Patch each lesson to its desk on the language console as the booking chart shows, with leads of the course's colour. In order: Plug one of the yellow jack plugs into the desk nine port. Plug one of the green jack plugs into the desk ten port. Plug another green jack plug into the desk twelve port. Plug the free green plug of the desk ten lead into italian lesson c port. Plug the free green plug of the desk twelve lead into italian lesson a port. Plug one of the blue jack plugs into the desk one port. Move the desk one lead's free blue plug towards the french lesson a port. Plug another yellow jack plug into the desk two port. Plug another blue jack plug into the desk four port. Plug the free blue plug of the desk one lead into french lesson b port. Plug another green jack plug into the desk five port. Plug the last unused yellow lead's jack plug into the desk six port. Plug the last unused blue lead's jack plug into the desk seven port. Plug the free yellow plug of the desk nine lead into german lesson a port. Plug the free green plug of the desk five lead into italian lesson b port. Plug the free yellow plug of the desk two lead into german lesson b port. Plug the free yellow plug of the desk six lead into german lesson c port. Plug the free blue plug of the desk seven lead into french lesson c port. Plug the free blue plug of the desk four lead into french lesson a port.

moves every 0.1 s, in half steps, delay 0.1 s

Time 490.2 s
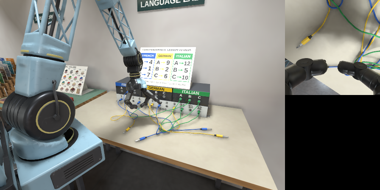C521 R490594439507599490596496529017t500479658i530625656m500519660r470625657e451432386

R444538484499562502500
R456540485500552500500
R470540487500532500500
R484534491500516500500
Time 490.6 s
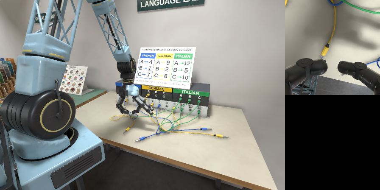C521 R479602436502599487599496486017t500479658i530625656m500519660r470625657e448434391

R493520494
hold
hold
hold
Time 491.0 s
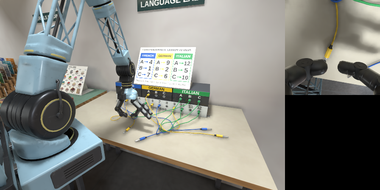C521 R477606435502599487598496482017t500479658i530625656m500519660r470625657e449436395

R500520500
R498540499501498502500
R498556499501496502500
R499560498502494501500
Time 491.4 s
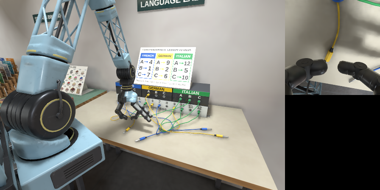C521 R477611435501599487598497483017t500479658i530625656m500519660r470625657e451438398

R499556498
R498546499500498500500
R498534499
R498526499
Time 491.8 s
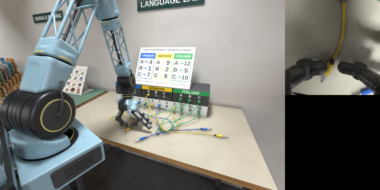C521 R477623434501599487599497485017t500479658i530625656m500519660r470625657e455445408

R501516498
R501510498
hold
hold
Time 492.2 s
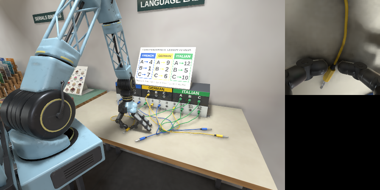C521 R477626434501599487599497485016t500480657i530625656m500519660r470625657e456447412

R502502501t500500501m500499500
R504502499t500504501m500495500
hold
hold
Rt500503501m500496501
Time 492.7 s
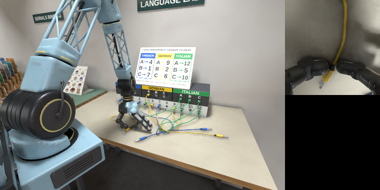C521 R477626434501599487599497485011t500482657i530625656m500516660r470625657e457447411

R500500500t500503501m500496501
R502498501t500500499i500499501m500497499
R500496500t500505496i500494505m500490493r500496503
R500492500t500509493i500493506m500483488r500493506
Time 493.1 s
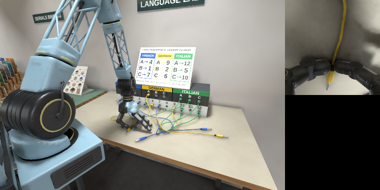C521 R477625434501599487599497485005t500484658i530625656m500512660r470625657e457447411

R500482500500498500500t500506496i500493506m500490494r500493506
R503464505501494498500t500505499i500492506m500493498r500492506
R505446510501486498500t500505499i500492506r500492506
R510424517503466497500i500492506r500492506
